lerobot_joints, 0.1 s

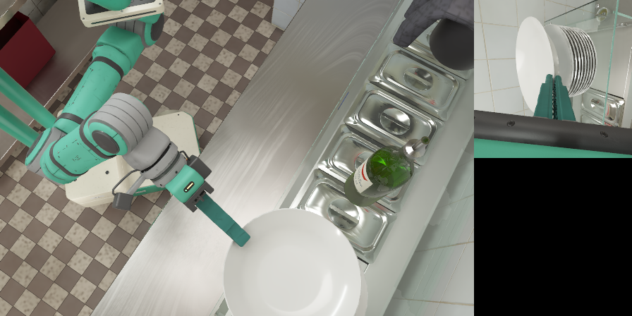R joints 124 96 -37 97 78 -91 -63, 193 -648 636, 51 -67 -55, -27 48 -84, 3. Camera 174 -724 1357, 6 28 -96, 97 -22 0
{"j1.pos": 124.0, "j2.pos": 96.1, "j3.pos": -36.8, "j4.pos": 97.2, "j5.pos": 77.8, "j6.pos": -90.6, "j7.pos": -62.9, "grip.pos": 2}

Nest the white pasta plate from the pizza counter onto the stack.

{"j1.pos": 121.8, "j2.pos": 94.8, "j3.pos": -39.0, "j4.pos": 96.4, "j5.pos": 74.7, "j6.pos": -87.8, "j7.pos": -63.0, "grip.pos": 0}
